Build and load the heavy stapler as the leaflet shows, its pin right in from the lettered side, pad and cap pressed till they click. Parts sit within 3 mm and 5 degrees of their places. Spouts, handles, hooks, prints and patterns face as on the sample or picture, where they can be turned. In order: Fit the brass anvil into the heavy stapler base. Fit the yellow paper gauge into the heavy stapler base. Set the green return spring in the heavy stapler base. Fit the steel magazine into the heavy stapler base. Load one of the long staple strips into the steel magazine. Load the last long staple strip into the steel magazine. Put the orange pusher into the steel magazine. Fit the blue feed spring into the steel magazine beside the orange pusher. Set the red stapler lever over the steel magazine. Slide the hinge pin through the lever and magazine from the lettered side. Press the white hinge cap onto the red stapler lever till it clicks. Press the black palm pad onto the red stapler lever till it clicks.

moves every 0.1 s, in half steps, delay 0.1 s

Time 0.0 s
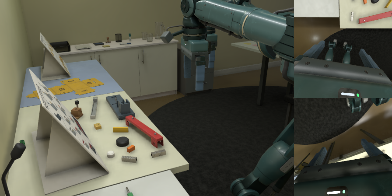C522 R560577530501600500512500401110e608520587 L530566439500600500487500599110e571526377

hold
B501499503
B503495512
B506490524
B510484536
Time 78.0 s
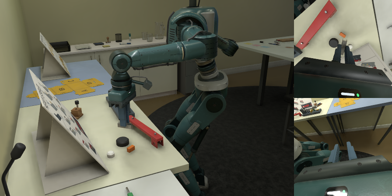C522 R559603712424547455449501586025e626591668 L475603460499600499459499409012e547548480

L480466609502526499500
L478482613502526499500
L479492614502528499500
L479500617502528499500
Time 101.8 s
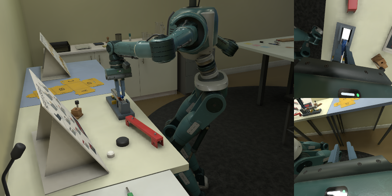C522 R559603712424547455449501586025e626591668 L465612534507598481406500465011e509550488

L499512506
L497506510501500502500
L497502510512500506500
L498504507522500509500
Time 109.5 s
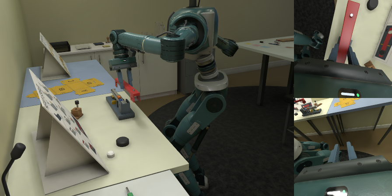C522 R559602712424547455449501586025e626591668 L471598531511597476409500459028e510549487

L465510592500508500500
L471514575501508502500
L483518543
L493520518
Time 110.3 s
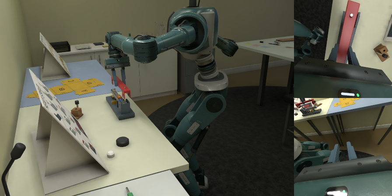C522 R559603712424547455449501586025e626591668 L464603549508597476406499465028e495552497

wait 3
L497500500497502502500
L493502500493502508500
L490506500491502512500
L490508500488502514500
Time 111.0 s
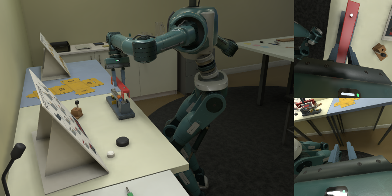C522 R559603712424547455449501586025e626591668 L462604549504596472406494466028e494552498

L492508499487504515500
L494508499490504513500
L497508500494502505500
L498508501497498500500
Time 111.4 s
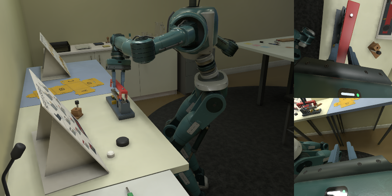C522 R559603712424547455449501586025e626591668 L461606549495594465406484469028e493553499

L497506500500496500500
L497504500503496500500
L499504498506498501500
L499506498507498500500
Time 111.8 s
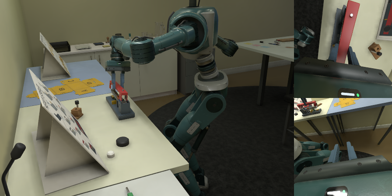C522 R559603712424547455449501586025e626591668 L461608549496594467407484466028e493554499

L502504499504498499500
L503502500502496499500
L503502500503498500500
L500504500
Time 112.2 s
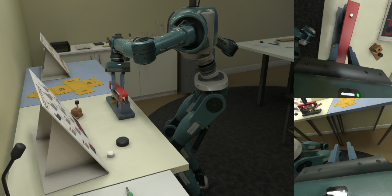C522 R559603712424547455449501586025e626591668 L461609549497595469408486465028e494554498

L499502498503502498500
L497502500505504494500
L497502500507502490500
L496506498507500490500
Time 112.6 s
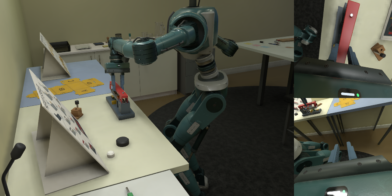C522 R559603712424547455449501586025e626591668 L461610549501596472407491465028e495554497

L497508500506500491500
L499510498504500492500
L499510498504502495500
L500508497502502496500
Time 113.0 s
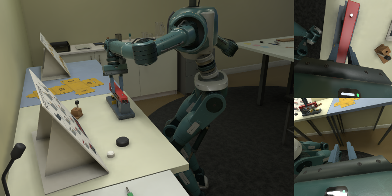C522 R559603712424547455449501586025e626591668 L460612548507597476406498465028e495555497

L500506497
L500506497
L500506497
hold
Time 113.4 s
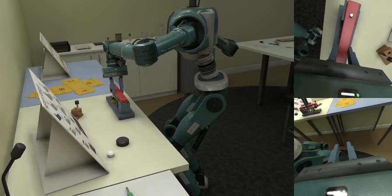C522 R559603712424547455449501586025e626591668 L461614548508597476406499465028e495555497

hold
hold
L499500498500500500510
L499500498500500500509
hold
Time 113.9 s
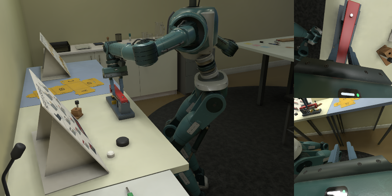C522 R559603712424547455449501586025e626591668 L460614547509597476406499465037e495555497

hold
L501494502
L501480502
L494462499e499482498
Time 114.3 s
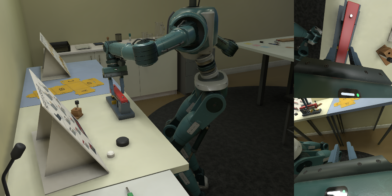C522 R559603712424547455449501586025e626591668 L460612548508597476406499465037e495555497

L481444495496502498500e489474506
L459448486489504496495
L426480479481506495500e455488540
L403510471477508493500e443480554
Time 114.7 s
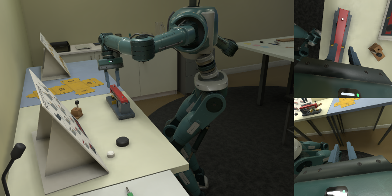C522 R559603712424547455449501586025e626591668 L452603545510595469405499468032e490551501

L393520468474508492500e439474565
L395518467474508492500e439486569
L396518469475508494500e444500578
L403518471475508494500
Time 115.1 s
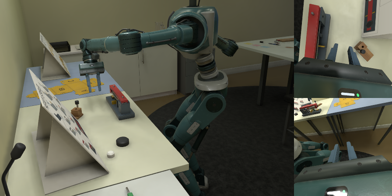C522 R559603712424547455449501586025e626591668 L430607538514587452404500472032e478548516

L415514474479508496500
L434512480484506495500
L455510487488504497500
L472508493
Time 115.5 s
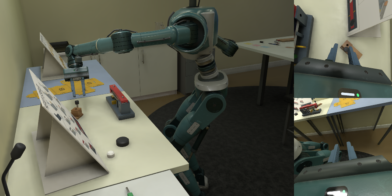C522 R559603712424547455449501586025e626591668 L416609534515579441403501476032e471550530

hold
hold
L500500500500502500500
hold
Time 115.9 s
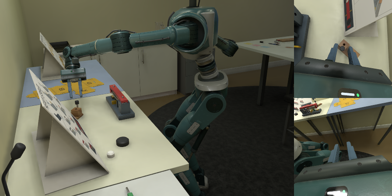C522 R559603712424547455449501586025e626591668 L414610534514579440403500477032e470550531

hold
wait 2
L499508498
L499516496498500501500
L500522497
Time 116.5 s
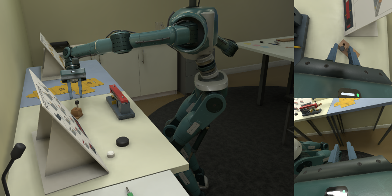C522 R559603712424547455449501586025e626591668 L414611533514579440403500477032e470551531

L500522500
L500518500
L500512500
hold
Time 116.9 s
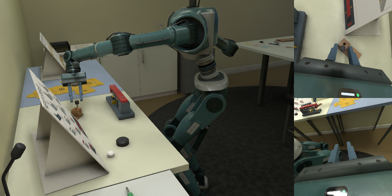C522 R559603712424547455449501586025e626591668 L414615533514579440403499477032e470553532

L500502500
L500500500500500500477
hold
L500500500
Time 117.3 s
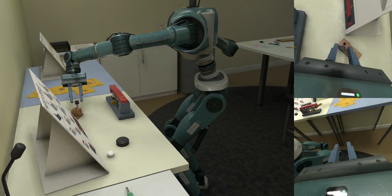C522 R559603712424547455449501586025e626591668 L414615533514579440403499477023e470553532

hold
hold
hold
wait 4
L500484500
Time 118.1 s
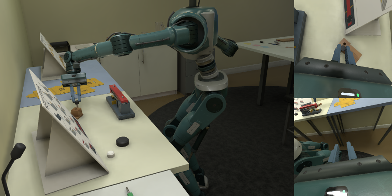C522 R559603712424547455449501586025e626591668 L414615533514579440403499477015e470553532

L500464500
L502436503501500502500
L506420508502498506500
L519428521503494518500e516450465
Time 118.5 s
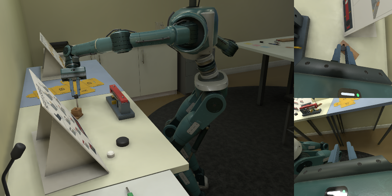C522 R559603712424547455449501586025e626591668 L415603534512579440403498477015e471547529

L533450533503490528500e519444463
L542466541506488531500e524448462
L543470543507486530500e523466465
L543470543509486531500e523464470
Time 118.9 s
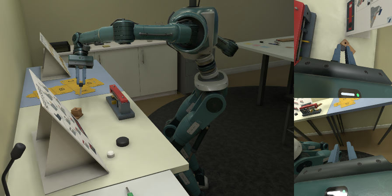C522 R559603712424547455449501586025e626591668 L422595542500583444407479469015e476537521

L542472541509486531500e520464477
L543472543509486531500
L541470544510486530500
L541470544511486532500
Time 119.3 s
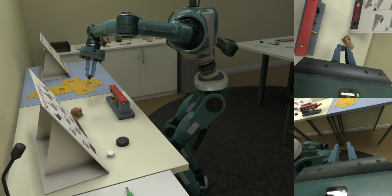C522 R559603712424547455449501586025e626591668 L432589551485585449418461458015e479532517

L542470541511486532500
L543470543513486530500e512470496
L541470544513486530500e511462502
L541468544513486530500e508468504
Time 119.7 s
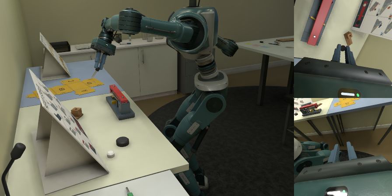C522 R559603712424547455449501586025e626591668 L440582560471584455433448447015e482526515

L543470543515486529500e506470508
L543470543516488528500e508460511
L543470543516488528500e505464516
L540468542516488528500e503466520
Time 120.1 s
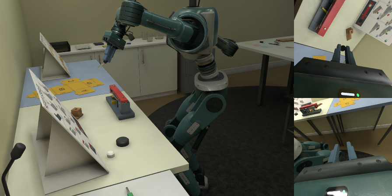C522 R559603712424547455449501586025e626591668 L450576569457581460450442435015e483519517

L539470541517488525500e507456525
L535474536514488522500e507458525
L530478530512490519500
L521484521510494513500
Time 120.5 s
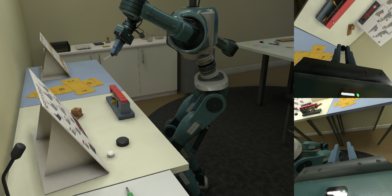C522 R559603713424547455449501586025e626591668 L457570576446577465466442426015e484512522

L513490513506496508500
L505496506504498505500
hold
hold
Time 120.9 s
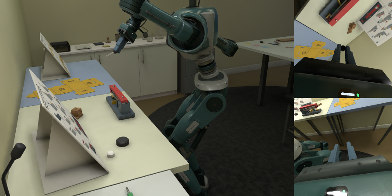C522 R559603712424547455449501586025e626591668 L459569578444575466469443424015e484511524

hold
B498502500
B492506501
B483512502
B474519503
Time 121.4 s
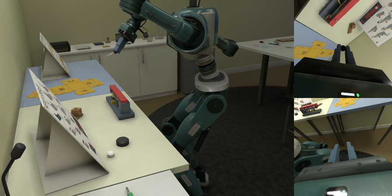C522 R560603711425547454449501586025e629591666 L460569576444576466469443424015e487511521

B467525504
B460530504
B456533505
B453536505
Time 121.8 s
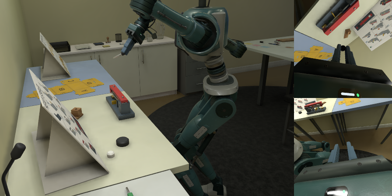C522 R572603698425547453448501585025e642591652 L473569562444576466470443423015e502511506

B452536506
B453535505
B456533505
B461530504
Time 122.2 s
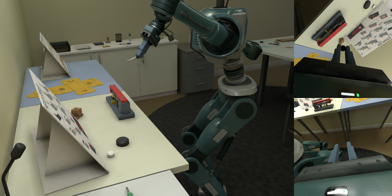C522 R588602680426547452446501584025e658591636 L492569542445576465472443423015e521511487

B467525504
B474519503
B482513502
B491506501
